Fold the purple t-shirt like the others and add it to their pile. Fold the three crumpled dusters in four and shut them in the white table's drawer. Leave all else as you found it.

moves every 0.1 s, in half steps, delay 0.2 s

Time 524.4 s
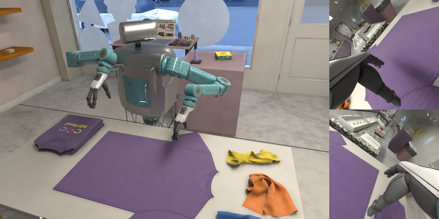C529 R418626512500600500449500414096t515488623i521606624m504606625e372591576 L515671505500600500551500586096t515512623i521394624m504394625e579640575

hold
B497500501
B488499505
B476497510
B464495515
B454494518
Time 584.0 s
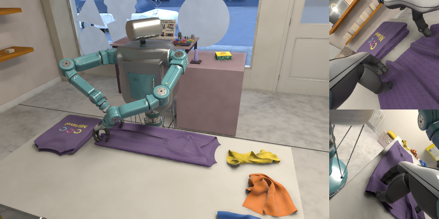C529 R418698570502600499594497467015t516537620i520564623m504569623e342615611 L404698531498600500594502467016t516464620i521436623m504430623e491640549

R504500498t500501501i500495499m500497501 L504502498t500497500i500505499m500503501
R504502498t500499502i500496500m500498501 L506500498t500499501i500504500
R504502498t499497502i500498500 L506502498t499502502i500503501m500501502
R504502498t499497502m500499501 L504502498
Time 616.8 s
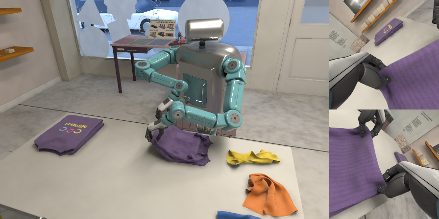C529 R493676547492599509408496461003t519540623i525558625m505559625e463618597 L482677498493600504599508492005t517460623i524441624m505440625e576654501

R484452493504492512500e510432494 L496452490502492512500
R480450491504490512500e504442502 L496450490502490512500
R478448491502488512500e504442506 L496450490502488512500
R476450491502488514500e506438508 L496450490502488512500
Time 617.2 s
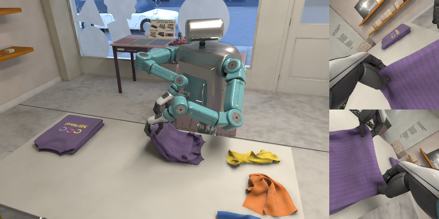C529 R489666546483598511411489457003t518541623i524559626m504558625e464603595 L481666496483598506599517496005t516460623i524441624m505440625e577652499

R476450491502490514500e506444510 L496448490502488514500
R478450493504490512500 L496448490504490514500
R476448493504490512500 L496450490504490514500
R474448491502488514500 L494450490502488512500
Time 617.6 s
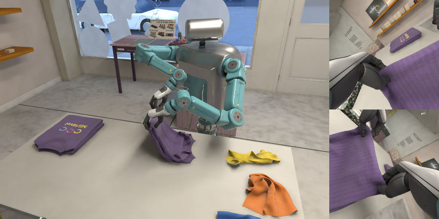C529 R484655544473596510416481449003t518541623i524559626m504558625e465591596 L480655494474596505596526505005t516460623i524442624m505440625e577651498

R474450491502488514500 L494452490502488512500
R474454491502488512500 L494454490502488512500
R468458489500488512500 L490456490500488512500
R462460487498486510500 L486460492500486510500
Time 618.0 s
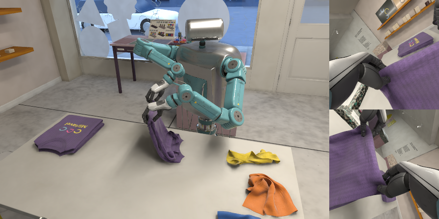C529 R478644542463592509423475442003t519541623i524559626m504558625e465584600 L478644492464593505593535514004t516460623i524442624m505440625e577649497

R458464489500486508500 L484464491500486508500
R458466489500486508500 L482466491498486508500
R458466487498484508500 L482466491498484508500
R458466487498484508500 L484466493498484508500
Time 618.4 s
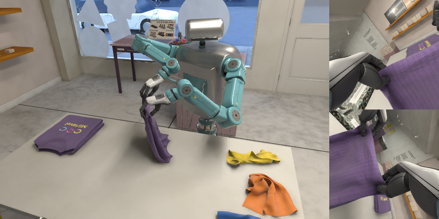C529 R469635539455589505432469434003t519541623i524559626m504558625e461578607 L474635489457590500588542524004t515460623i524442624m505440625e572647497

R458466487498486508500 L484464493498486508500
R458466487498486508500 L482466491500486508500
R458464487498486508500 L482466491500484510500
R458464487498484508500 L482466491498484510500
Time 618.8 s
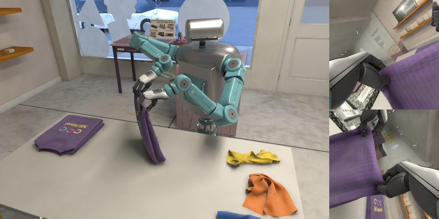C529 R460628536450587498441465427003t519541623i524559626m504558625e458576614 L471627487452588494582547533004t515460623i524442624m505440625e568645498

R458466487500484508500 L484466491498486508500
R456466486500486510500 L482466491498486508500
R456468486498486510500 L482468493500486508500
R455468484498484508500 L480468493498484508500
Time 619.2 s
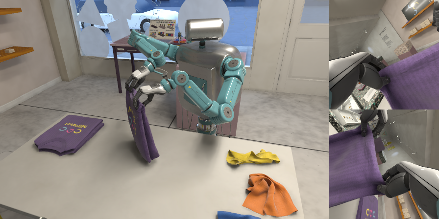C529 R450620533445583492452461421002t519541623i524559626m504558625e455575620 L467620485448584488575552541004t515460623i524442624m505440625e563643499

R453472482498484506500 L478472493498484506500
R451476480496484504500e487504528 L474476493498484506500
R449480478496482504500i495476489e489504524 L474480493498482504500
R447480478498482504500 L472480493496482504500
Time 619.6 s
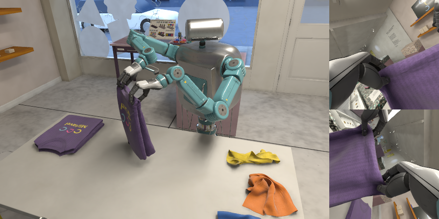C529 R441615529443581486462458417002t519541623i524559626m504558625e453576624 L463615484446582482568556548004t515460623i524442624m505440625e558640500

R447480478498482504500 L472480493496482506500
R447482476496482504500t500529485 L472480493498482506500
R447482476496482504500 L470480495498484504500t505471486e476470505
R447484478496482504500 L470480495498484504500e482460497
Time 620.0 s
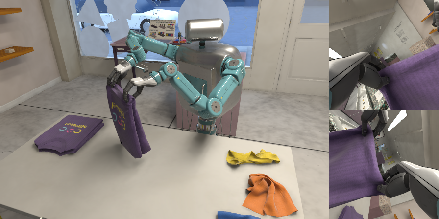C529 R430610524443579477474456414002t519541623i524559626m504558625e450577628 L457610482446580473559559555004t514460623i524442624m505440625e551637503

R447482478496484504500 L472480493496482504500m499512495e484458497
R447482476498484504500 L472482493496482504500i496519492e480462503
R447482476498482504500 L472482493498482506500t505470485e474468511
R451484478498484504500 L476482493498484506500
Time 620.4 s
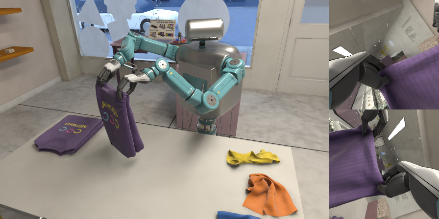C529 R417606518444577468488454412002t520542623i524559626m504558625e449580628 L449606480448577463549562561004t514460623i524442624m504440625e545628504

R470490487498490504500 L486488498m501513495
R490496496498496502500
R500498500 Li496519491
Lt506469484m501513494
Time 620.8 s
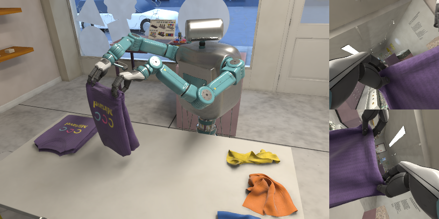C529 R410603515445575463496453412002t520542623i524559626m504558625e450581626 L446604479449576459543563564004t513460623i524443625m504440625e541624506

hold
Lt506467484i491515493
L500500498i491514494
Li493516493
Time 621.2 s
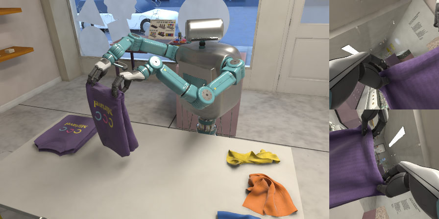C529 R410603515446575462496452412002t520542623i524559626m504558625e449581626 L446603479449576459543563564003t514461623i529446624m504440626e541624506

Rt500529485 Li497519491m501514494
Li496519491
Lt506467483
hold
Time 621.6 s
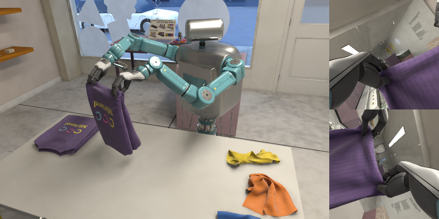C529 R411603515446575462495452412002t520542623i524560626m504558625e449581626 L446604479449576459543563564003t513461624i527445624m505440626e541624506

hold
Li496519491
hold
hold
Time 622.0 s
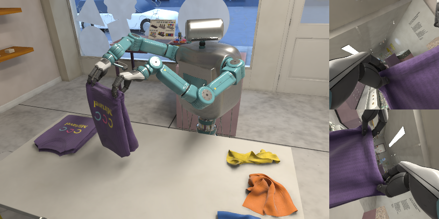C529 R411603515446575462496452412002t520542623i524560626m504558625e449581626 L446604479449576459543563564004t512461624i522444625m505440626e541624506

hold
Li502520491
hold
hold
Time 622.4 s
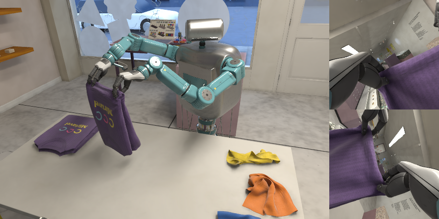C529 R411603515446575462496452412002t520542623i524560626m504558625e449581626 L446604479449576459543563564003t510461623i518444624m505441626e541624506

hold
hold
hold
hold
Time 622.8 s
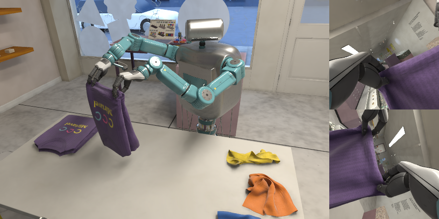C529 R411603515446575462496452412002t520542623i524560626m504558625e449581626 L446604479449576459543563564004t511461624i520444625m505441626e541624506

hold
hold
hold
hold
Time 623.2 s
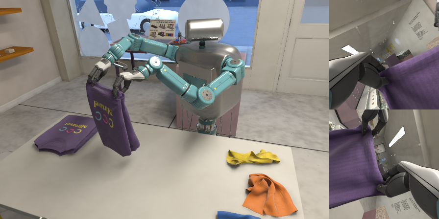C529 R411603515446575462496452412002t520542623i524560626m504558625e449581626 L446604479449576459543563564004t511461624i520444625m505441626e541624506

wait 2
B501497501
B501492503
L500500500 B502486506
B503480508
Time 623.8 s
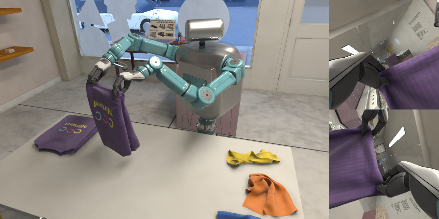C529 R410603515446575462496452412002t520542623i524560626m504558625e449581626 L446604479449576459543563564003t511461624i520444625m505441626e541624507

B504474510
B505468512
B507463515
B507458517
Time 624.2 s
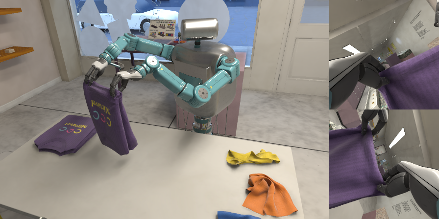C529 R405603518447575460499452412002t520542623i524560626m504558625e439581630 L441604483450576458541563566003t511461624i520444625m505441626e535625514

B508453518
B509449520
B510445522
B510441523
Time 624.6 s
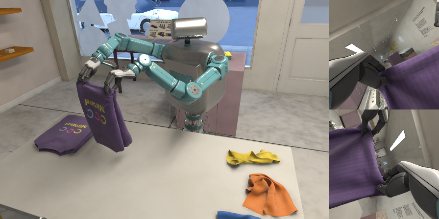C529 R396603521449575458503452412002t520542623i524560626m504558625e427581634 L434604488453576455538563567003t511461624i520444624m505441626e528625522

B511438524
B511436525
B512434526
B512432527
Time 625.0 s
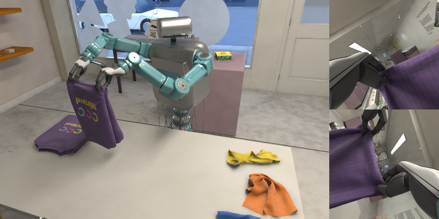C529 R382603526452575454509452413002t520542623i524560626m504558625e405581641 L422603496456576452533564570003t511461624i520444624m505441626e514625536

B512431528
B513431528
B513431527
L500500498 B512431527
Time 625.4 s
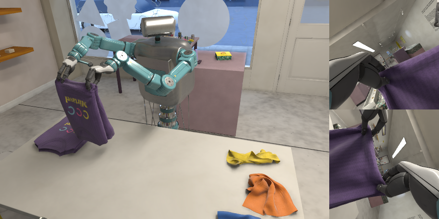C529 R365603530456575450517452414002t520542623i524560626m504558625e380581646 L409604503460576448527563573003t510461624i520444624m505441626e497625551

B512432527
B512434526
B511437525
B511439524
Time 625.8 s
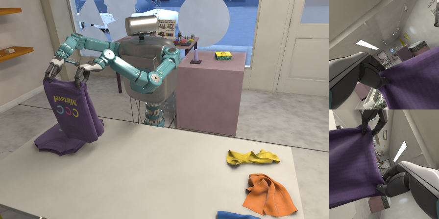C529 R347603533461575446525452416002t521542623i524560626m504558625e347581650 L392603510465576445520564575003t510461624i520444624m506441626e473624568

B510442523
B509446521
B508450519
B508455518
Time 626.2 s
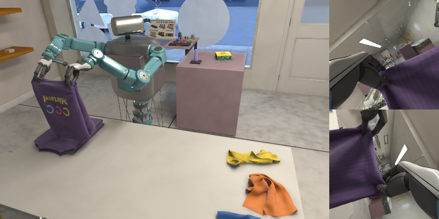C529 R332603534465575444531452418002t521542623i524560626m504558624e324581651 L380604514470576442514563576003t510461624i520444624m506441626e456624577

B507460516
B506465514
B505470512
B504476510
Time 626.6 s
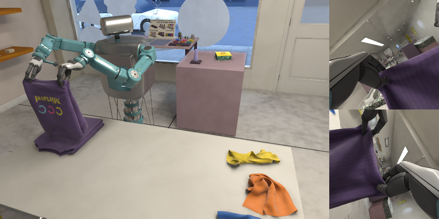C529 R323603533468575442535452419002t521542623i524560626m504558624e311581650 L371604516472576441511563577003t510461623i520444624m506441626e446624582

B503482507
B502488505
B501494502
hold
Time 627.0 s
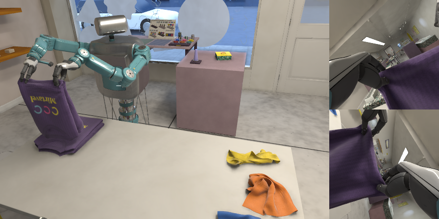C529 R318603533470575441537452420002t521542623i524560626m504558624e301581649 L366604518474576440508563577003t510461623i520444624m506441626e438624586

hold
hold
hold
hold
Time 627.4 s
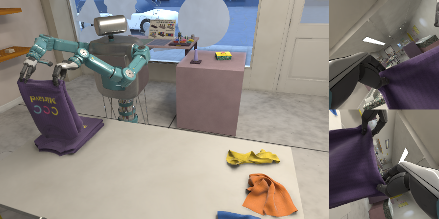C529 R318603533470575441537452420002t521542623i524560626m504558624e300581649 L366604518474576440508563577003t510461623i520444624m506441626e438624586

hold
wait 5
R494500486 L494502486
R491498472498500500500 L491504472498500500500
R489500466 L489506464
